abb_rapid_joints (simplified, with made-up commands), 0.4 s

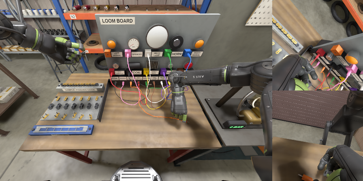R joints 100 33 -128 88 -55 94 66, 370 -262 47, -10 -37 -92, -96 26 0, 11, tips 18 29 106, 18 65 107, 6 43 74, -10 41 67, -21 39 60. L joints 135 68 -114 111 -69 56 -59, 490 202 356, 25 -90 -34, -56 -43 71, 11, tips 17 -28 106, 17 -65 108, 6 -43 74, -10 -40 67, -21 -39 59. Torso joints 438. Base. Head 0 47. Camera 102 0 547, 68 0 -73, 0 -100 0
T_ROB_R: MoveAbsJ [100.4,33.4,-128.1,88.4,-54.8,93.8,65.8], v10, fine, tool0;
T_ROB_R: g_MoveTo 10.6;
T_ROB_R: Set_thumb [17.6,28.7,106.1];
T_ROB_R: Set_index [17.8,65.3,107.5];
T_ROB_R: Set_middle [6.3,43.4,74.0];
T_ROB_R: Set_ring [-9.8,40.6,66.8];
T_ROB_R: Set_little [-20.9,38.7,59.9];
T_ROB_L: MoveAbsJ [135.1,68.3,-114.5,110.9,-69.2,55.7,-59.1], v10, fine, tool0;
T_ROB_L: g_MoveTo 11.2;
T_ROB_L: Set_thumb [17.5,-28.2,106.4];
T_ROB_L: Set_index [17.4,-65.4,108.0];
T_ROB_L: Set_middle [6.3,-43.4,73.8];
T_ROB_L: Set_ring [-9.8,-39.8,66.6];
T_ROB_L: Set_little [-21.5,-39.0,59.3];
Set_torso [437.9];
Set_base [0.0,0.0,0.0];
Set_head [0.0,47.1];

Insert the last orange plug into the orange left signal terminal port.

T_ROB_R: MoveAbsJ [94.0,34.7,-124.9,87.0,-60.0,93.0,66.0], v80, fine, tool0;
T_ROB_R: g_MoveTo 10.8;
T_ROB_R: Set_thumb [17.7,28.2,106.1];
T_ROB_R: Set_index [17.6,65.6,107.5];
T_ROB_R: Set_ring [-9.8,40.7,66.5];
T_ROB_R: Set_little [-20.7,38.6,60.0];
T_ROB_L: MoveAbsJ [134.8,68.5,-114.7,111.3,-69.6,55.2,-59.0], v10, fine, tool0;
T_ROB_L: Set_thumb [16.8,-27.7,106.5];
T_ROB_L: Set_index [17.6,-65.5,107.9];
T_ROB_L: Set_middle [6.3,-43.5,73.6];
T_ROB_L: Set_little [-21.2,-39.1,59.1];
Set_torso [442.1];
Set_base [0.2,0.0,0.0];
Set_head [0.1,47.1];
